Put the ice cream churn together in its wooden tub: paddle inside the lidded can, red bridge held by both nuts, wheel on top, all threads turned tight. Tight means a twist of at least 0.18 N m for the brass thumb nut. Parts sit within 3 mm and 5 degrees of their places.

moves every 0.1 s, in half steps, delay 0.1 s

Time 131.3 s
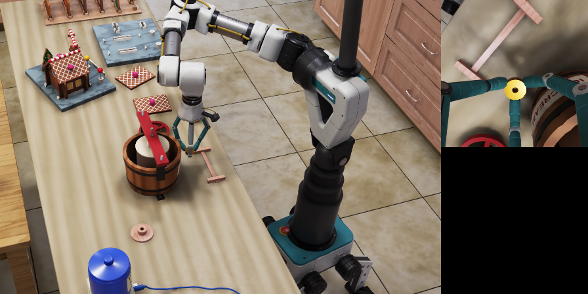C542 R497836619500600499416500446023t500483699i516509699m485510699e489764708

R496370460502482501500i478488491e504446458
R484378440502482501500e502448438
R475392425501482498500e502452422
R467410406500482500500
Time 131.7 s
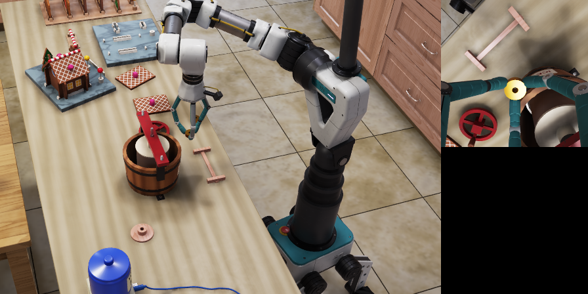C542 R496813613500600500422500437023t500483699i515510699m484510699e490754700

R461430396500484500500
R464456393499486502500
R465478398499490502500
R473496419499492502500
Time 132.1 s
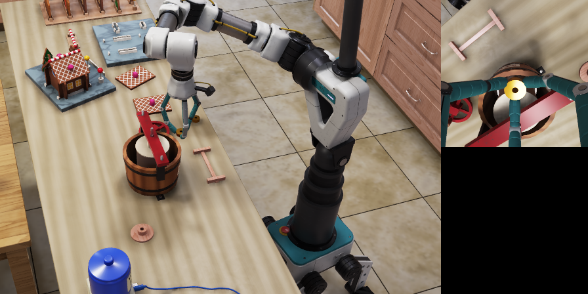C542 R489800596501600500429501430023t500483699i515510699m484510699e491747682

R482506443
R492506470
hold
hold
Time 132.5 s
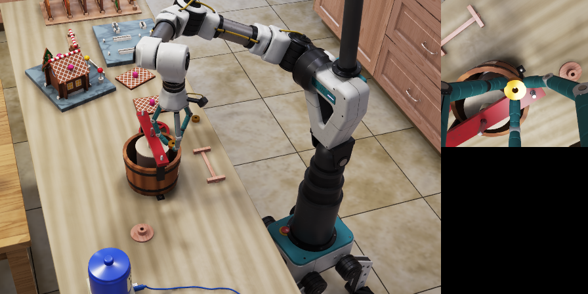C542 R485800584501600500431501427023t500483699i515510699m484510699e491748670

hold
R498498496499496502500
R492498490500488500500
R487500487500478500500
